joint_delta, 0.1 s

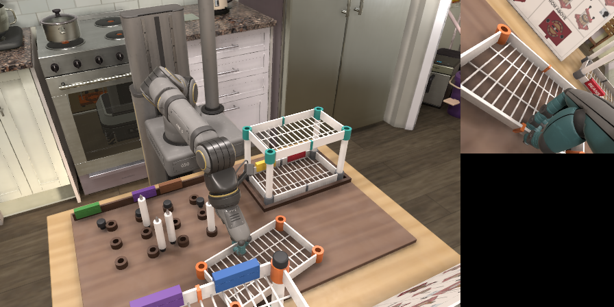R joints 33 56 49 56 -43 58 9, 639 -78 34, -23 1 -97, 97 -2 -23, 0, tips 12 32 104, 19 41 105, 7 44 104. Torso joints 473. Base. Camera 1136 -307 663, -75 33 -57, 43 90 -3

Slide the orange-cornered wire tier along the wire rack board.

R497502499498499501502500t506530484i496486494m496488493 B500500500
